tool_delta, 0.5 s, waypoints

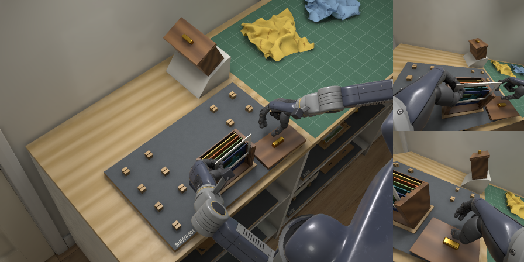R 237 1170 861, -29 94 -19, -65 -4 76, 28, tips 15 25 124, 24 68 125, 6 68 125, -10 40 66, -21 39 60. L 71 1099 676, 54 59 60, 74 2 -67, 0, tips 15 -45 122, 23 -49 125, 6 -49 123, -10 -38 58, -22 -41 51. Base. Camera 2047, 1 81 59, 100 -1 0

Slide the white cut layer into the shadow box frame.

R538494434500502500494t501505499i499497499m500496499r500500500l500500499 L500499501500500499500t502485493i497511495m499506496r500499499l500500500 B501501500
